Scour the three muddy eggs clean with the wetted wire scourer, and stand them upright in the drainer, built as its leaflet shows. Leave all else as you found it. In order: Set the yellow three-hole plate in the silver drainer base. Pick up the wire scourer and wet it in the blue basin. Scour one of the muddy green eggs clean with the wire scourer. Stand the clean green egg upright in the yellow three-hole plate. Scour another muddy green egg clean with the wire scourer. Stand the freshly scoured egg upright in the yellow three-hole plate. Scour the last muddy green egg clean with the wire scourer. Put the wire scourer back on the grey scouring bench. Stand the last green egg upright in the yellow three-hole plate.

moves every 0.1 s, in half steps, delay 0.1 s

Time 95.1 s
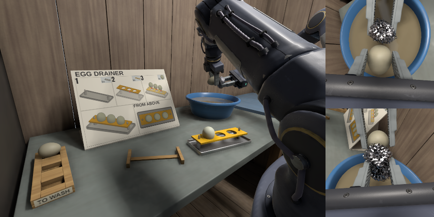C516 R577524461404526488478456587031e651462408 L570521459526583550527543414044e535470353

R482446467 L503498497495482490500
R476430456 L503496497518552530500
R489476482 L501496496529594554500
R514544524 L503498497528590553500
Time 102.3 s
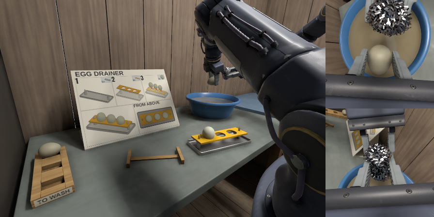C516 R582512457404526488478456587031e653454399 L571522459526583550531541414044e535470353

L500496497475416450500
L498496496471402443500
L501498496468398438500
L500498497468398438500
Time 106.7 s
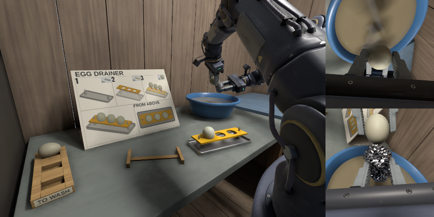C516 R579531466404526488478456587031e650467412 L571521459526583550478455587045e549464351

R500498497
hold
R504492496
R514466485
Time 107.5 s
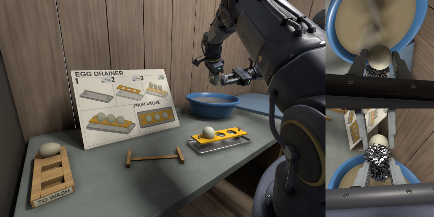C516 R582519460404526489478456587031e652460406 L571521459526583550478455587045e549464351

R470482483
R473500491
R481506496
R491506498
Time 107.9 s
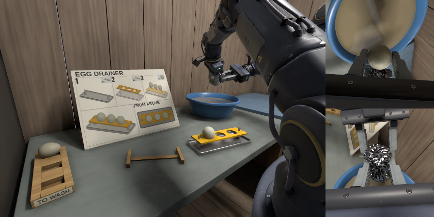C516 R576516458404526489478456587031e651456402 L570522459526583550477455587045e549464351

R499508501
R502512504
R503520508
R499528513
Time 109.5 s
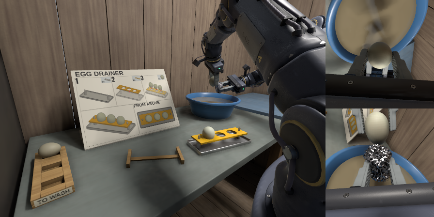C516 R578531466404526488478456587031e650468412 L570521459526583550478455587045e549464351

R471486484 L500498497498494496500
R485462472 L498498496488460475500
R506436462 L498496496480436463505
R492408449 L501496496495484490500
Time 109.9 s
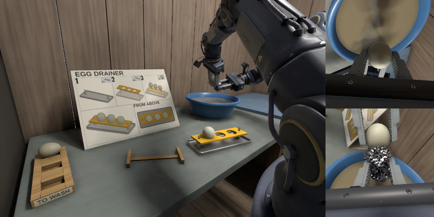C516 R576527462404526489478456587031e650465410 L570522459526583550458464583044e550464351

R468406446 L503498497517554532500e483508504
R485472486 L500500497531592555500
R518556536 L500498497529586551500
R512606558 L503498500506520511500
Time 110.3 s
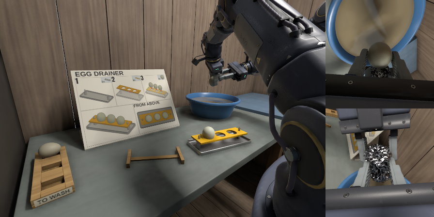C516 R574516457404526489478455587031e651455401 L570521458526583550496449586044e548464352

R482598540 L503496497483450468500
R490510493 L500496494471408446500
R517420455 L498494496474414449500
R502380436 L500496494495480487500
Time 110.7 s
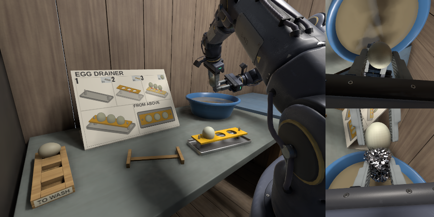C516 R574526462404526488478456587031e649465411 L570521459526583549459463583044e549464351

R468408443 L501500496518552530500
R484476488 L499502499531592555500
R523546534 L499500499528588553500
R522602559 L500498500506524514500
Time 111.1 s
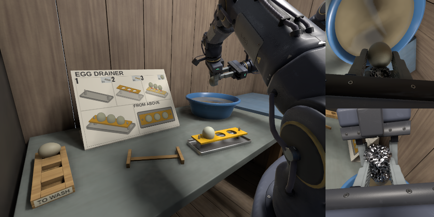C516 R573514456404526489478455587031e651454400 L570521458526582550496449586044e548464351

R493608548 L501496499483450468500
R494526503 L501496496472408444500
R511436461 L500494494472410447500
R495386438 L501494493494478486500
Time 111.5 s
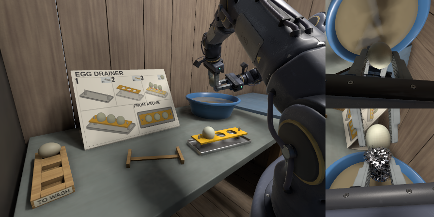C516 R575526462404525488478456587031e650465411 L570522459526583550459463583044e549464351

R465410443 L501498496518552530500
R484478488 L497502500529592554500
R524542533 L499500499528590553500
R529574548 L500500500511536524500
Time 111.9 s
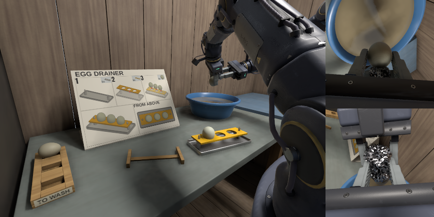C516 R573514455404526489478455587031e651454400 L570521459526583550496449586044e548464351

R504574537 L500496497494480489500
R482568522 L500494494483446468500
R482558516 L500494494486448468500
R496514502 L503498497497486492500
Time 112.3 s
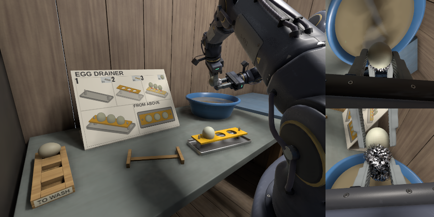C516 R574529463404526488477456587031e650464410 L570521459526583549483454587044e548464352

R509462484e499474480 L500498497511530518500
R517430472 L498498496518556533500
R510428468 L498498496517550529500
R484422455 L500500497499498499500
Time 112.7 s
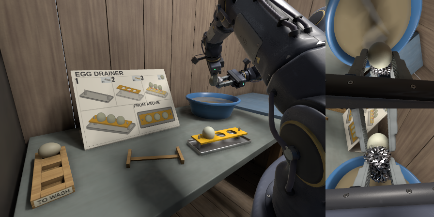C516 R576522461404526489478455587031e650461408 L570521459526583550505447585044e548464351

R461428448 L501500499480440463500
R489484479 L501498496471406443500
R528550526 L500498497474412449500
R524602557 L500498500494480489500
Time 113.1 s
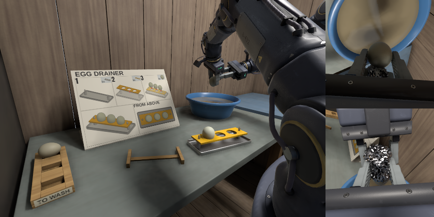C516 R573514455404526489478455587031e650453400 L570521458526583550458463583044e549464351

R492604553 L501498499517554532500
R492524512 L498496496529592554500
R509430470 L500494494529588551500
R493386439 L501496493508522512500
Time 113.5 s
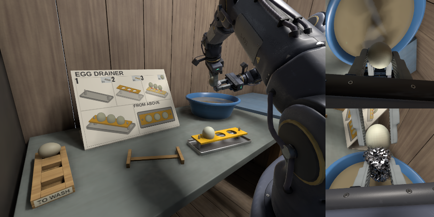C516 R575526463404525488478456587031e649465411 L570522459526583550497449586044e549464351

R466410439 L501498496485450469500
R488482481 L500500500469408445500
R527550527 L500500500472412447500
R525602556 L500498500494476486500
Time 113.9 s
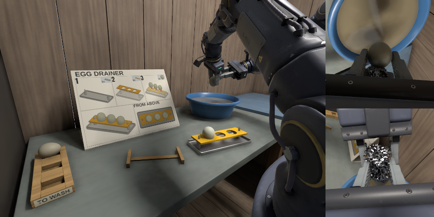C516 R573514455404526489478455587031e650453399 L570521458526583549459463584044e549464352

R492606553 L500496497518552530500
R492546523 L497494494531594555500
R511468491 L500496494526586551500
R502406453 L501496493506522514500
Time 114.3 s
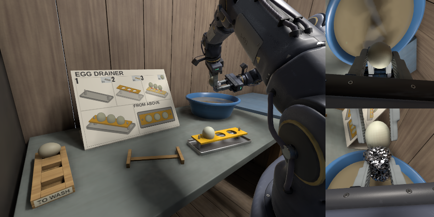C516 R575528464404525488478456587031e649466411 L570521459526583550497449586044e548464351

R479400437 L501498496483448468500
R492474476 L500500497472408444500
R518566530 L500500500474412446500
R504608555 L501500501494478486500
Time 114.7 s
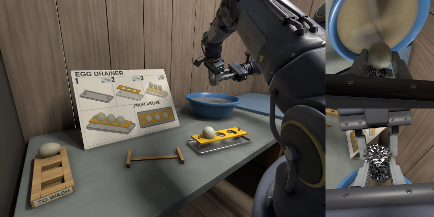C516 R574517457404526489478455587031e651455401 L570521458526583550459463583044e550464351

R470586538 L501496499515550531500
R475524507 L497494494528586553500
R502474489 L500496494527586550500
R500484497 L501498496525582547500
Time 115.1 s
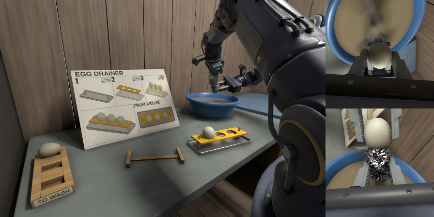C516 R572530464404526488478456587031e648467412 L570521459526583550494450586044e549464351

R482522511 L501502496526582548500
R492510506 L501504499526580548500
R514472491 L500500497526582548500
R508482494 L500496494526582548500e478514507
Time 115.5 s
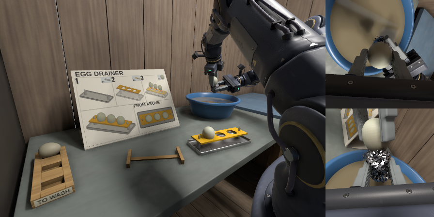C516 R572530465404526488478456587031e648467413 L570521459526583550556445561044e545465351

R488518508 L500500494525582550500
R494510503 L499504499525582550500
R515474489 L501498499526580548500
R510486493 L501496496526580548500
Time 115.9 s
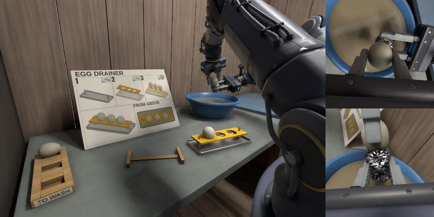C516 R573529465404526488478456587031e648467412 L570522459526583549594466507044e542466352

R489518503 L501498496526582548500
R496510502 L500504500526582548500
R514478488 L499500499526580548500
R509488490 L500496494526580548500
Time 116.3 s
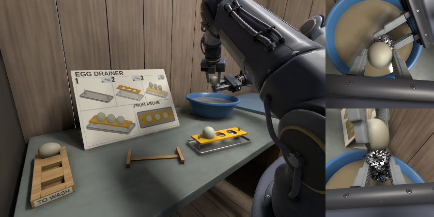C516 R573529465404526488478456587031e648467412 L570522459526583550586503450044e539468353

R490520502 L500496494526580548500
R492514500 L500500500526582548500
R508484488 L501500499523578546500
R515472484 L501498496515550531500
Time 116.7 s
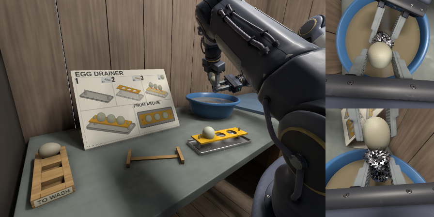C516 R574530464404526488478456587031e649467412 L570521459526583550539538416044e536469353

R507486490 L501498496508520512500
L500500497
R499498499
hold
